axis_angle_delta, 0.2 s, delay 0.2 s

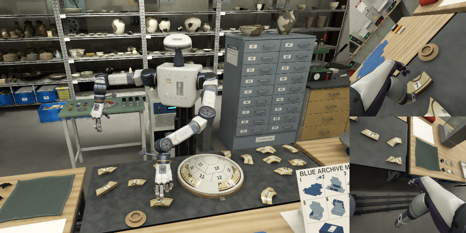R 448 -370 206, -34 0 -94, 94 -1 -34, 96, tips 15 -12 123, 23 106 124, 6 106 125, -10 40 66, -21 39 60. L 774 148 65, 0 3 -100, -95 -31 -1, 58, tips 15 -10 124, 23 -84 125, 7 -84 125, -10 -40 66, -22 -39 59. Base. Camera 1600 515 849, -86 -31 -40, -33 94 -2

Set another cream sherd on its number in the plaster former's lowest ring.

right position: 0.0 0.0 0.0; thumb: 0.0 0.0 0.0; index: 0.0 0.0 0.0; ring: -0.1 0.0 0.0; little: 0.0 0.0 0.0
left position: 0.1 -0.3 -4.3; rotation: 0.41 -0.91 -0.04 0.1; gripper: 5.9; thumb: 0.0 0.1 0.0; index: 0.0 0.0 0.0; middle: 0.0 0.0 0.0; ring: 0.0 0.0 0.0; little: 0.1 0.0 0.0
base: 0.0 0.0 0.0
